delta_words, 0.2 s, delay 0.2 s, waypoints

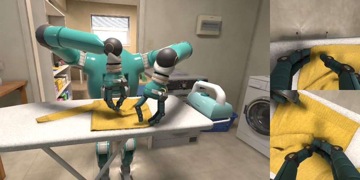R -71 240 577, 5 100 1, -79 4 -61, 0, tips 0 -3 144, 12 2 146, -12 5 147. L 49 262 517, -26 96 -5, -95 -27 -15, 23, tips 0 21 145, 12 -20 146, -12 -19 146. Camera 1165, 1 28 96, 100 -2 0

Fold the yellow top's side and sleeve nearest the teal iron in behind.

R right 0 tipaway 0t500524484i500481489m500477487 L right 9 down 1 cw 1 open 1t500500500i500499500m500500499
